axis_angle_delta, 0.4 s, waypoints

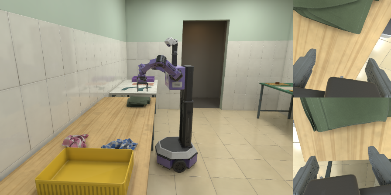R 420 -207 214, 0 1 -100, 100 3 1, 93. L 422 139 198, 1 0 -100, -100 -3 -1, 93. Base. Camera 478 2158 616, -5 -97 -24, -100 5 -1

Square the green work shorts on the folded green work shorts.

right position: -1.5 -1.5 -0.3; rotation: -0.56 0.83 0.03 0.4
left position: -1.5 1.9 -0.6; rotation: 0.72 0.69 -0.04 0.4
base: 0.0 0.0 0.0
